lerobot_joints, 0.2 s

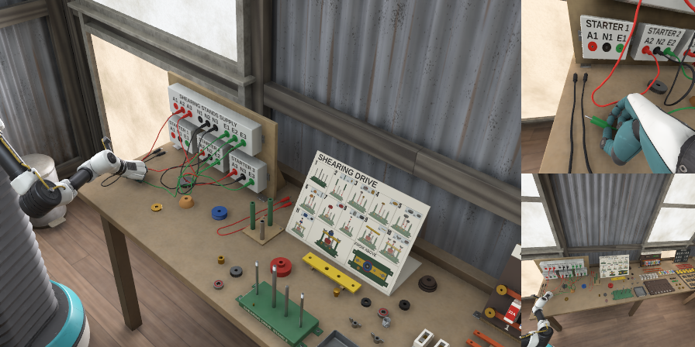R joints -23 45 104 8 -40 90, 402 -452 -3, 38 30 -88, 62 -79 0, 0, tips 18 36 106, 19 53 107, 7 44 63, -10 41 56, -22 41 51. Torso joints 396. Base. Camera -1045 -1499 1271, 76 28 -59, 34 -94 0
{"j1.pos": -22.7, "j2.pos": 44.7, "j3.pos": 103.9, "j4.pos": 8.4, "j5.pos": -40.0, "j6.pos": 90.1, "grip.pos": 0, "thumb_x.pos": 17.7, "thumb_y.pos": 36.2, "thumb_z.pos": 106.0, "index_x.pos": 19.2, "index_y.pos": 53.4, "index_z.pos": 106.8, "middle_x.pos": 6.9, "middle_y.pos": 43.7, "middle_z.pos": 63.3, "ring_x.pos": -10.1, "ring_y.pos": 41.5, "ring_z.pos": 56.5, "little_x.pos": -21.7, "little_y.pos": 41.3, "little_z.pos": 51.3, "t1.pos": 396.5, "forward.pos": 0.0, "left.pos": 0.0, "turn_left.pos": 0.0}

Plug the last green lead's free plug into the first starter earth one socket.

{"j1.pos": -31.3, "j2.pos": 51.2, "j3.pos": 105.1, "j4.pos": 4.2, "j5.pos": -34.0, "j6.pos": 100.9, "grip.pos": 0, "thumb_x.pos": 18.7, "thumb_y.pos": 42.2, "thumb_z.pos": 102.9, "index_x.pos": 20.2, "index_y.pos": 48.4, "index_z.pos": 104.8, "middle_x.pos": 6.9, "middle_y.pos": 44.5, "middle_z.pos": 62.9, "ring_x.pos": -10.0, "ring_y.pos": 43.0, "ring_z.pos": 56.0, "little_x.pos": -21.5, "little_y.pos": 42.0, "little_z.pos": 50.7, "t1.pos": 396.5, "forward.pos": 0.0, "left.pos": 0.0, "turn_left.pos": 0.0}
